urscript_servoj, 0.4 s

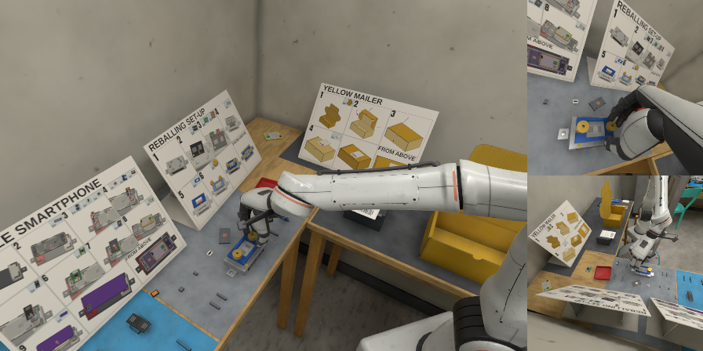R joints -51 0 112 -48 50 49, 461 388 67, 0 1 -100, 98 18 0, 33, tips 21 42 176, 35 97 180, 9 96 179, -14 57 93, -30 55 84. Torso joints 361. Camera -94 544 752, 74 -23 -63, -28 -96 2
servoj([-0.8947, 0.0067, 1.9632, -0.8409, 0.8689, 0.8598])
rq_move(193)
set_thumb([0.021, 0.042, 0.176])
set_index([0.035, 0.097, 0.180])
set_middle([0.009, 0.096, 0.179])
set_ring([-0.014, 0.057, 0.093])
set_little([-0.030, 0.055, 0.084])
set_torso([0.361])

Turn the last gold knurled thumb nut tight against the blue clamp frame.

servoj([-0.8266, 0.0201, 1.9522, -0.7990, 0.8425, 0.7911])
rq_move(208)
set_index([0.033, 0.086, 0.177])
set_middle([0.009, 0.089, 0.178])
